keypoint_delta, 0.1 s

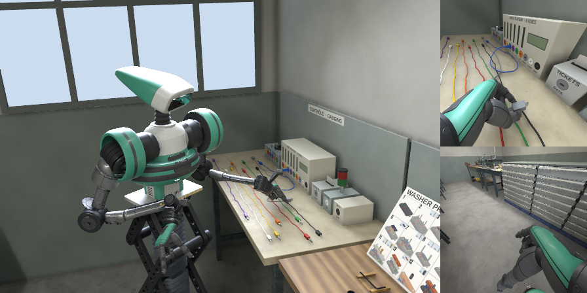R -186 759 1096, 43 80 -41, -70 1 -72, 72, tips 15 -12 123, 15 106 124, 6 43 74, -10 40 66, -22 39 60. L 288 817 1667, 64 77 1, 2 -1 -100, 5, tips 15 -33 124, 16 -61 125, 6 -44 64, -10 -41 57, -21 -41 52. Base. Camera 850, -1 30 95, 100 5 0

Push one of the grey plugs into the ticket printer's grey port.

R500500500497500497503500503t500500500i500500500m500500500r500500500l500500500 L499475508502496490502500479t501492498i501508498m500500499r499499499l500500500 B500500500
